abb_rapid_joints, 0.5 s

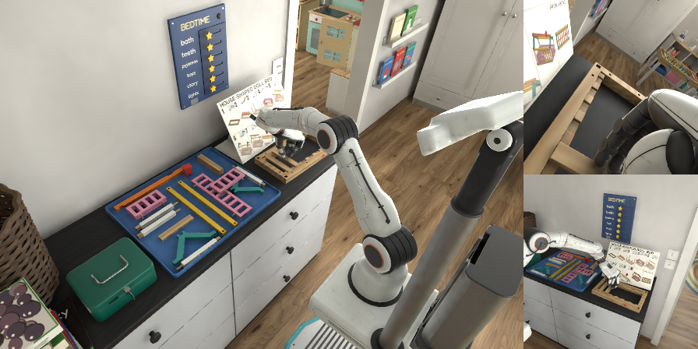R joints 18 46 72 -64 73 81, 692 -342 57, 0 -2 -100, -14 -99 2, 3, tips 20 54 177, 34 76 178, 9 81 178, -15 60 80, -31 60 73. Torso joints 571. Base. Camera -68 717 1086, 48 -57 -67, -75 -66 2
MoveAbsJ [17.9,46.2,72.3,-63.6,73.2,81.2], vmax, fine, tool0;
g_MoveTo 3.3;
Set_thumb [19.7,53.8,176.6];
Set_index [33.8,75.6,177.6];
Set_middle [8.5,81.1,178.5];
Set_ring [-14.6,60.0,80.0];
Set_little [-31.2,59.7,72.5];
Set_torso [570.7];
Set_base [0.0,0.0,0.0];

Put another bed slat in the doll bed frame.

MoveAbsJ [18.4,46.5,72.4,-63.7,72.6,81.3], vmax, fine, tool0;
g_MoveTo 0.0;
Set_thumb [22.1,64.9,173.1];
Set_index [32.9,71.9,176.2];
Set_middle [8.3,75.1,176.1];
Set_ring [-14.9,60.5,79.8];
Set_little [-30.4,59.4,72.6];
Set_base [-0.1,0.2,0.0];
